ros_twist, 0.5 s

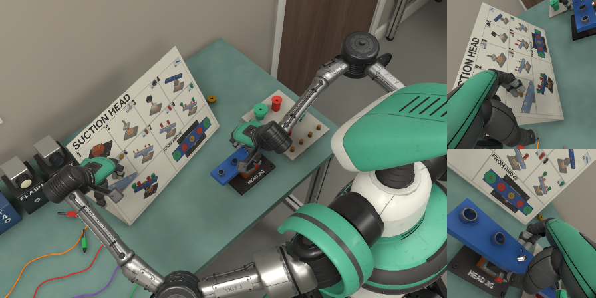R 419 48 954, 1 -20 -98, 100 3 0, 44, tips 16 17 124, 24 76 125, 6 76 125, -10 43 56, -22 42 51. L 521 419 1051, 1 0 -100, -51 86 0, 65, tips 15 -7 125, 24 -87 126, 7 -87 125, -10 -41 66, -21 -39 59. Base. Camera -102 610 2099, 41 -37 -83, -68 -74 -1

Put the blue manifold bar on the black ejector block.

right_twist: {linear: {x: 0.000, y: 0.000, z: -0.010}, angular: {x: 0.00, y: 0.00, z: 0.00}}
right_gripper: {position: 0.046}
right_thumb: {thumb_x: -0.004, thumb_y: -0.061, thumb_z: 0.015}
right_index: {index_x: 0.003, index_y: 0.033, index_z: 0.006}
right_middle: {middle_x: 0.001, middle_y: 0.033, middle_z: 0.008}
right_ring: {ring_x: 0.000, ring_y: 0.000, ring_z: 0.000}
right_little: {little_x: 0.000, little_y: 0.000, little_z: 0.000}
left_twist: {linear: {x: 0.000, y: 0.000, z: 0.000}, angular: {x: 0.00, y: 0.00, z: 0.00}}
left_gripper: {position: 0.065}
left_thumb: {thumb_x: 0.000, thumb_y: 0.000, thumb_z: 0.000}
left_index: {index_x: 0.000, index_y: 0.000, index_z: 0.000}
left_middle: {middle_x: 0.000, middle_y: 0.000, middle_z: 0.000}
left_ring: {ring_x: 0.000, ring_y: 0.000, ring_z: 0.000}
left_little: {little_x: 0.000, little_y: 0.000, little_z: 0.000}
cmd_vel: {linear: {x: 0.000, y: 0.000}, angular: {z: 0.000}}
